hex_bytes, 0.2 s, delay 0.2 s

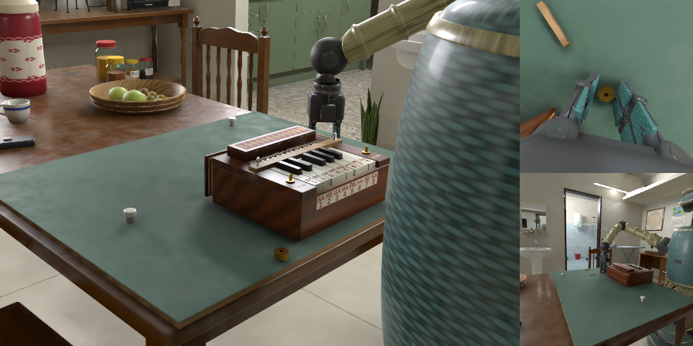R 164 473 1352, 0 100 0, 100 0 2, 36. Base. Camera 508, 1 36 93, 100 -3 0

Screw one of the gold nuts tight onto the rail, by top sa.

800800800800800800DEC800800800
